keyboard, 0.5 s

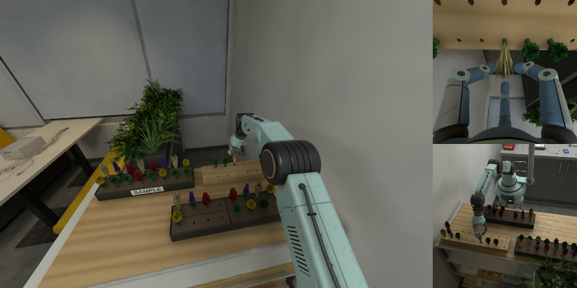R 113 500 699, -7 93 36, -94 -18 29, 39, tips 0 -28 146, 24 14 146, -24 14 146. Base. Camera 660, 0 54 84, 100 0 0

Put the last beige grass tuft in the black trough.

> f5 x10 thumb 0 5 1 index -2 -1 2 middle 3 -2 2
